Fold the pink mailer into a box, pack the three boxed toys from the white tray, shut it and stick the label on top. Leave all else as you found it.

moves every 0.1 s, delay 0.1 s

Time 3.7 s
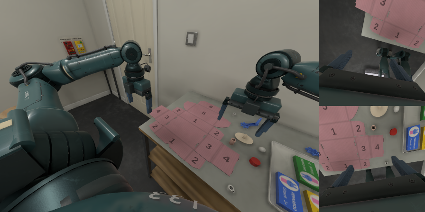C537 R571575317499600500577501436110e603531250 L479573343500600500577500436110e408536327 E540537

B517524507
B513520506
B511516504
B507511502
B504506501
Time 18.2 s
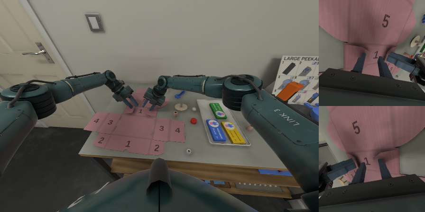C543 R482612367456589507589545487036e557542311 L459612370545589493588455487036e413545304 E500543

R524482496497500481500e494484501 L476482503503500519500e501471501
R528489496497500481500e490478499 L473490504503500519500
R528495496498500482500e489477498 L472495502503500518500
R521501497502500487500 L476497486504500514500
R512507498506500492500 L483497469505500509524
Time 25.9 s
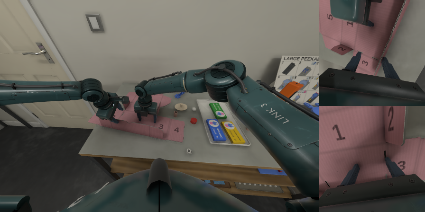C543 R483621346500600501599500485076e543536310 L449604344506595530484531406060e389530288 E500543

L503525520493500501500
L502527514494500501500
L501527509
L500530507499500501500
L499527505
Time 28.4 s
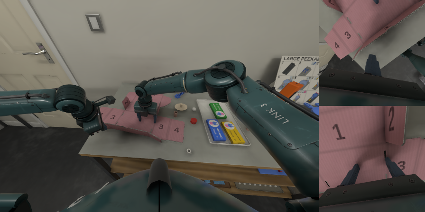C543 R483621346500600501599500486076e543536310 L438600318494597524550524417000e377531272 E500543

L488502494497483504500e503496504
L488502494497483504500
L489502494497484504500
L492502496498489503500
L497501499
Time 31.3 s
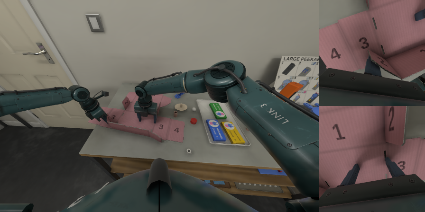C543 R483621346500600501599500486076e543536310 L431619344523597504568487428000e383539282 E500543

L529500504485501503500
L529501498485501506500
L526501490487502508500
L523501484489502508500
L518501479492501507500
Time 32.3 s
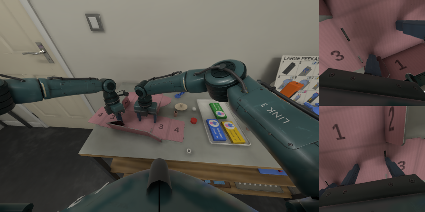C543 R484619345500600500599500486076e543535310 L445619342514597479568476431000e398538296 E500543

R502450500500503500460 L473500512514498491500e471502475
R504450496500506500460 L473499507514496492524
R506459485501507499460 L482498510508491497500
R508468471503506499460 L493497516501486502500
R509484460504503499460e517466492 L500497519497483504500
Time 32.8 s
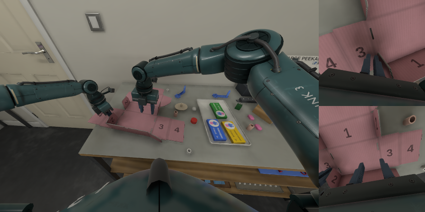C543 R486596339501600503597500477036e551517308 L434618348522597498575482437019e389538288 E500543

R509495454504501499464e512470491 L501498518496482504500
R507501451504500499500e506474490 L500498518496482504500
R506503450504500498500 L500498518496481505500
R504507453502500493500 L501497517496481505500
R501512458500500487500 L505497513496483505540
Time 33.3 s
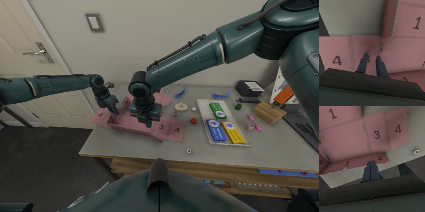C543 R489597315506599510597497476000e552505303 L434616358515599497593485467024e397538295 E500543

R498513465499501486500 L520498506499489506540
R497511472499501488500e465502493 L535497499501495508540e522488514
R498507483499500493500 L541498494502499509540
R500503494500500497500 L535500492502500508500
L522509494501500505500
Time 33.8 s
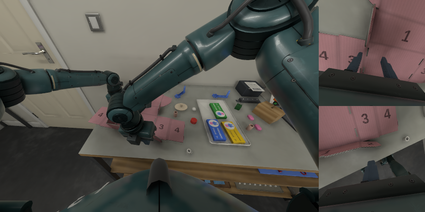C543 R489601302523597510595480476000e538505300 L450615358502600499597498477063e408533302 E500543

L512517497
L504519499500500501500
L501515500
L500508500
hold
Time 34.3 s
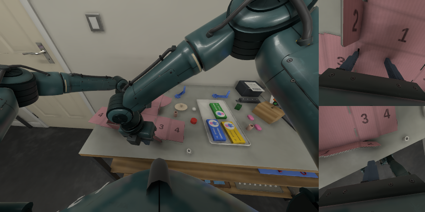C543 R489601303523597510595480475000e538505301 L453621358499600500597501477076e411536304 E500543

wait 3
R499501502
L500508500
hold
hold
R501515505
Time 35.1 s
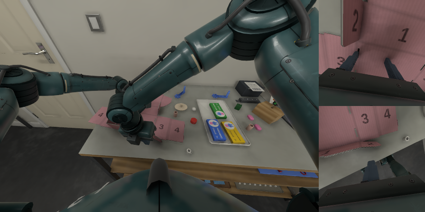C543 R488601303523597510595480475000e538505301 L453621358499600500597501477076e411536304 E500543

R503529509e502528514
R503534510e507540519
R503531510e507536515
R502526508e503528509
R503521508e506522507
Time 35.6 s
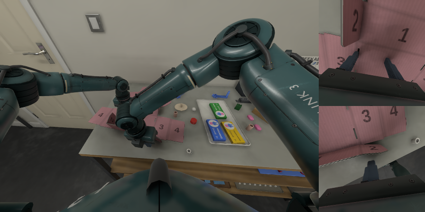C543 R490615307523597510595480475000e540521307 L453621357499600500597501477076e411536304 E500543

R512513509505499504500e515508505
R521505511510498508500e526492503
R522500515510498512500
R519500520507498514500
R513500524503498515500
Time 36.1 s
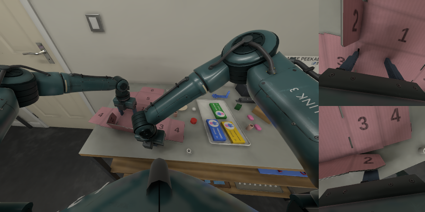C543 R498619313510597522597495476000e554520309 L453621358499600500597501477076e411536304 E500543

R508500526500498516500
R501500528496499515500e536507499
R494501529493499514500
R486501527490498512500
R482501524488498509500
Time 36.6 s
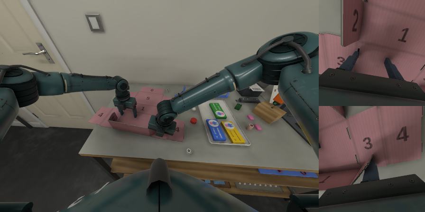C543 R499619327483597516595520478000e571525309 L453621358499600500597501478076e411536304 E500543

R477501518486498504500
R473501512485498501500
R471501504485498499500
R471500498486499498500
R473500490489499497500
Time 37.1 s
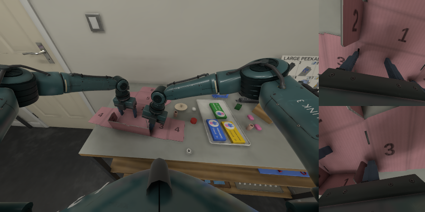C543 R486619332479597490595518476000e561538312 L453621358499600500597501478076e411536304 E500543

R479501487493499498500
R496501498499500500500e495498500
R514501511505501502500 L500505499
R526501513510501503500 L499490499
R530501506513501502500 L499473500500501499460
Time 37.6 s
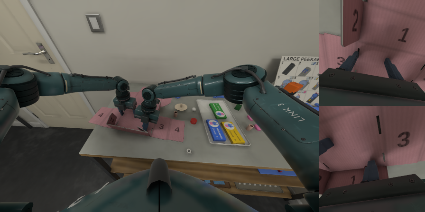C543 R484620332479597486595517475000e562538312 L453621357499600500597501477076e411536304 E500543

R529499498516502501500 L496457507500501498460e495478495
R528499494516502500524 L493455516500501498463
R525497508508501497500e512483496 L491468532499500497500
R521494527500500494540e502495499 L493484545499500495500
R511494536496500492540e491505502 L494497549501500493500
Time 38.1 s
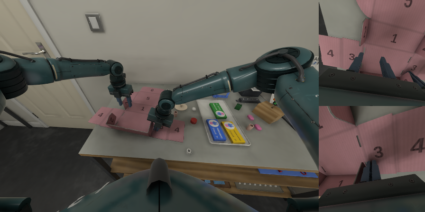C543 R498618335481598508595521477013e572528310 L450602367503600499597497477040e414531305 E500543

R500495532495500491539e478509504 L495503547505500493500
R482496522496500491500e460509505 L496515532506500496500
R468497512498500492500e451507503 L498526515505500499500
R461498504500500492500 L499529505504500500500
R462499498501500493500 L500523501503500500500
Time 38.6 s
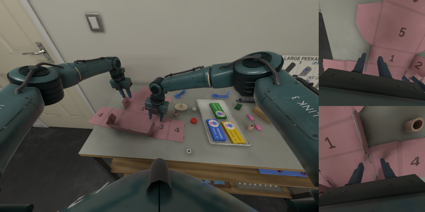C543 R491616346495600501597505476056e552533311 L448609383510599505597491476034e424541308 E500543

R472502486503500495500 L500513500502500500500
R483504478505500497500
R491509482505500499500 L500500500
R495516490
R498517497e495508500
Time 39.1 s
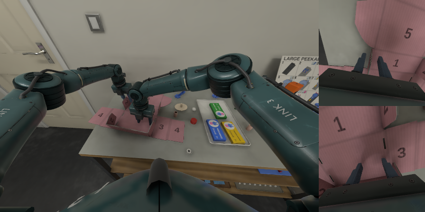C543 R480619339502600507597500476056e543533310 L448614383511599508597492476034e423542308 E500543

R500514499e496507500
R501511500e497505500
hold
hold
hold
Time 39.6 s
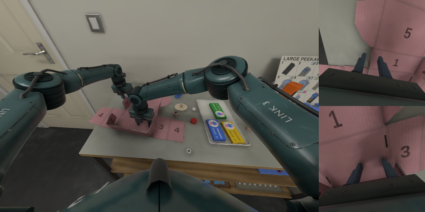C543 R479621339502600507597500476056e542534310 L448614383510599508597492476034e423542309 E500543

L499502501
L498502501500500500497
hold
hold
L500501501500500500497
hold
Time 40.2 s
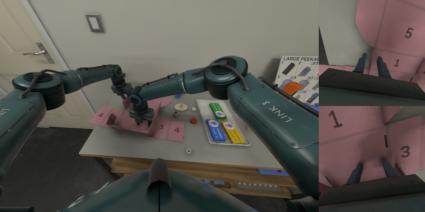C543 R479621339502600507597500476056e542534310 L447614383510599508597492476028e422542309 E500543

L500501501500500500497
hold
L500501501500500500497
hold
L500501501499500500497
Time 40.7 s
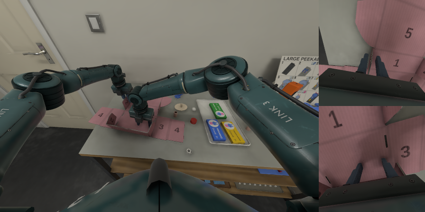C543 R479621339502600507597500476056e542534310 L447614383510599508597492476022e422542309 E500543

hold
L500502501500500500497
hold
L499501501500500500497
hold
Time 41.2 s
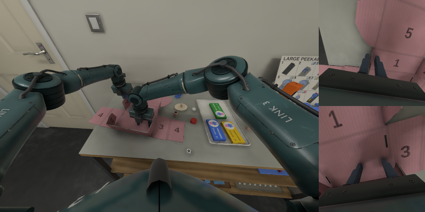C543 R479621339502600507597500476056e542534310 L447614383510599508597492476013e422542309 E500543

L500501501500500500497
hold
L500501501499500500497
hold
L500502501500500500497
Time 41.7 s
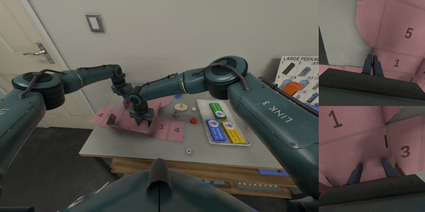C543 R479621339502600507597500476056e542534310 L447614383510599508597492476005e423543309 E500543

hold
hold
L501501500
L500496496497502499500
L498490490494503499508
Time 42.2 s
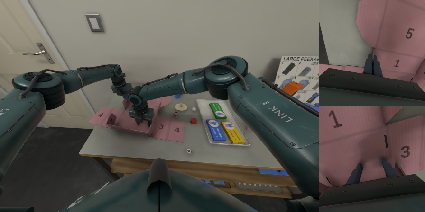C543 R479621339502600507597500476056e542533310 L447614383510599508597492476002e422542308 E500543

R501511500 L497485484493505500500
L498484481493505501500
L497488482498504500508
L497492481501504500500
R501511500 L496494479504504499500e470485487
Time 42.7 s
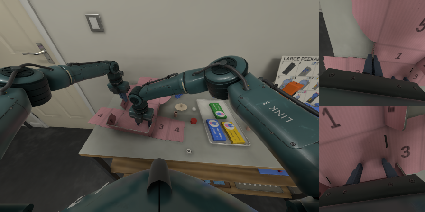C543 R479621339502600507597500477056e542533310 L445608375509599505596493471003e413536305 E500543

L496497478505503500500e470486484
L496500478506502500500e471487482
L496503478507502500500
L496507479507502499500
L495510479508502499500
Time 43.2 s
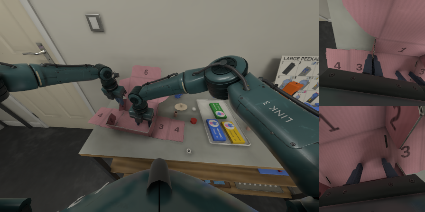C543 R479621339502600507597500477056e542533310 L443607366509598520595498468004e398530296 E500543

L495512480509501500500
L496514482509501500500
L497511489506501500500
hold
L500505498
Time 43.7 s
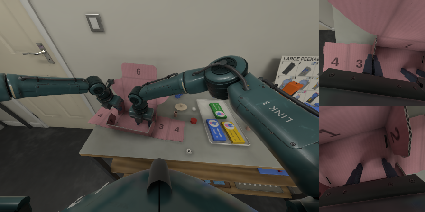C543 R479621339502600507597500477056e542533310 L441610360510594534594501467003e390530290 E500543

hold
L500504499499501500490
hold
hold
L500506498505501500500
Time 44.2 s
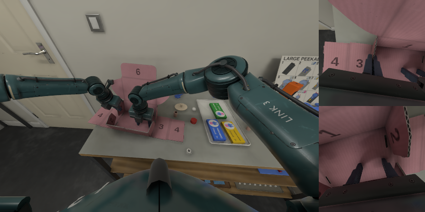C543 R479621339502600507597500477056e542533310 L441610359511594534595501468002e390530289 E500543

L500508496511501499500
L500509495513501497500
R501508500 L500508496513501497500
R501494500 L500508496513501497500
R502476500501500499480 L500506496512501498500
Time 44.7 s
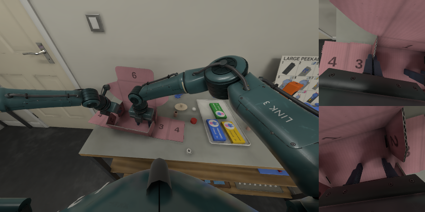C543 R480620338502600507597500477056e542533309 L441612357515582555595503468002e383535282 E500543

R504458502507499499500e507464496 L500505497508500499500
R508452502512499497500
R513459499515499496500
R516470494516500496500
R517482482516500496500
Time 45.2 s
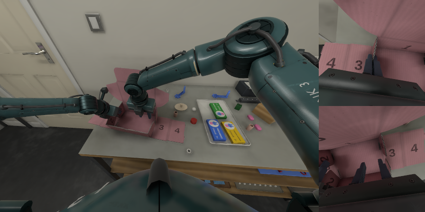C543 R485600338506596528597500478036e547513306 L441612357517579560595504468002e382537280 E500543

R516494471515500496500
R513509471512500497500e488480488
R511522480508500498500e489501498
R508533498504500499500e497525511 Le500501500
R506540513e506542519
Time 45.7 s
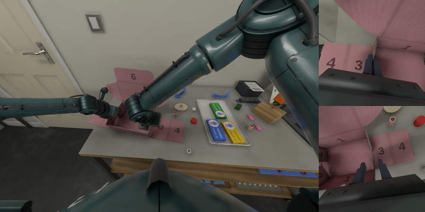C543 R491605328510588546598500478036e544508303 L441612357517579560595504469002e382536280 E500543

R505538521e507541517
R505530521e507534512
R504519521e510527509
R505511521e509519506
R504508517
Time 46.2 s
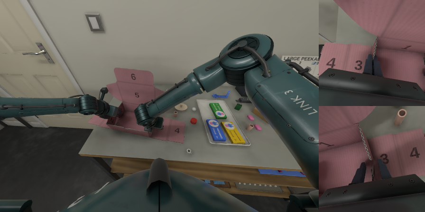C543 R494618339510588546597500478036e548525310 L441613357517578560595504469002e382536280 E500543

R503509514500500499464
R502507511501501499500
R499506508
hold
hold
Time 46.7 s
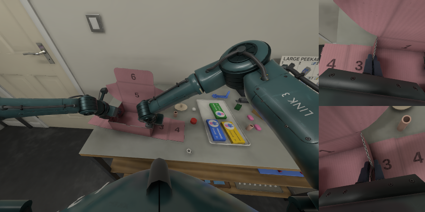C543 R493619342510589545597500478006e549526310 L441612357517578560595504469002e382536280 E500543

hold
L500506499501501501524
hold
L500506500
hold
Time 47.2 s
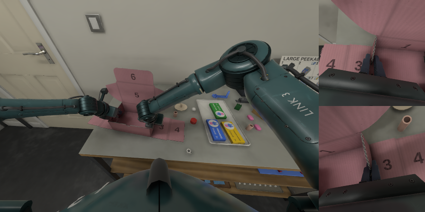C543 R493619342510589545598500478002e549526310 L441613357517578561595505468022e381537280 E500543

hold
hold
L499497498
L496483487
L491468477499500500474
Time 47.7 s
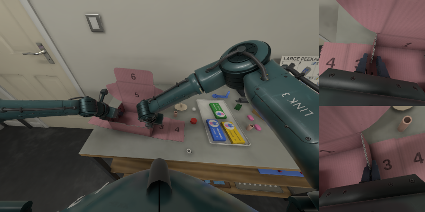C543 R493619342510589545598500478002e549526310 L440611354516578561595505468026e380536277 E500543

L487464478496500499500
L484471487492500498500
L483482499487500496500
L482490508484501494500e501496500
L482493514482501493500e505499509
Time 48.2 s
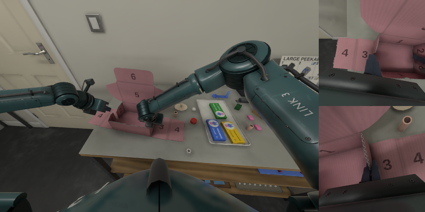C543 R493619343510589545598500478002e549526310 L432598349521586547595494468000e375531268 E500543

L481494515482501493500
L482494515482501494500
L481495515482502494500
L477498516485502493500
L471502516489502492500
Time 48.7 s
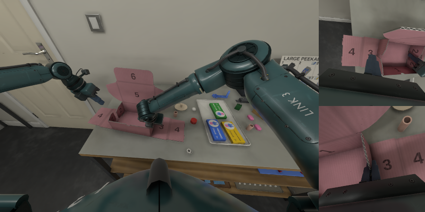C543 R493619342510589545598500478002e549526310 L421595356533593518592473471000e380531277 E500543

L462509517494501492500
L457515518498501492500
L455518517500501493500e511516517
L458517516501502494500
L463514514507502495500
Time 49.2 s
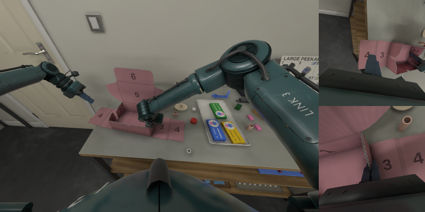C543 R494619342510589545598500478002e549526310 L400601364546588511586458470000e386539286 E500543

L469512511513501495500
L480507507511500497500
hold
L499501502
L499501501
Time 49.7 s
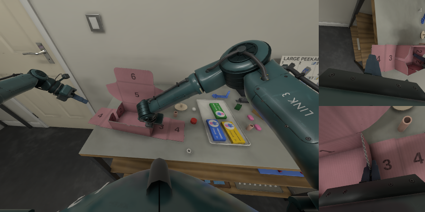C543 R493619343510589545598500478002e549526310 L392604367551583521583459463000e386544285 E500543

hold
R501505501501500500500 L501502500
R501505501502500504500 L506511497496499500500
R501505500503501509500 L511521494493499500500
R501505500504501512500 L516526494492499500500
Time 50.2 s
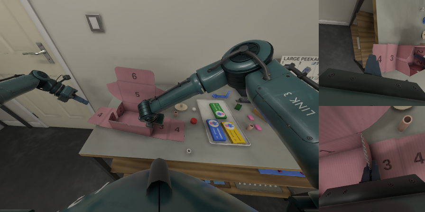C543 R494619343505588546597506478002e552526310 L394608365550585518584457466000e386545286 E500543

R501505500503500513500 L516525496493500500500
R500505500503500509500 L517517496495500500500
R500505500501500503500 L519508496497500500540e499496500
R499505500500500496500 L518500496499501497540
R499506501499500490500 L518494498501501493540
